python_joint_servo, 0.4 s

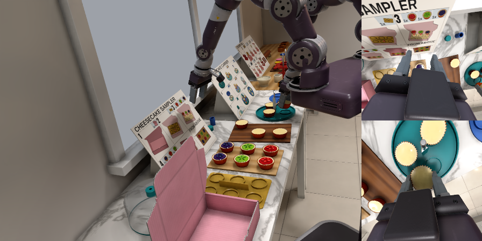R joints -11 22 69 75 -4 -4 4, 433 -115 81, 29 6 -96, 19 -98 0, 50. L joints 24 20 28 99 16 12 -24, 484 364 259, 36 10 -93, 26 -97 0, 52. Torso joints 819. Base. Camera -563 995 686, 82 -42 -39, -51 -84 -17
right.servo_j([-0.192, 0.389, 1.207, 1.315, -0.074, -0.068, 0.074])
right.gripper.move(0.050)
left.servo_j([0.420, 0.349, 0.482, 1.725, 0.278, 0.213, -0.422])
left.gripper.move(0.052)
torso.move(0.819)
base.move(0.000, 0.000, 0.000)

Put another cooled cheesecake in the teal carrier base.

right.servo_j([-0.092, 0.476, 1.130, 1.289, -0.118, -0.057, 0.112])
left.servo_j([0.287, 0.464, 0.539, 1.523, 0.564, 0.245, -0.839])
torso.move(0.823)
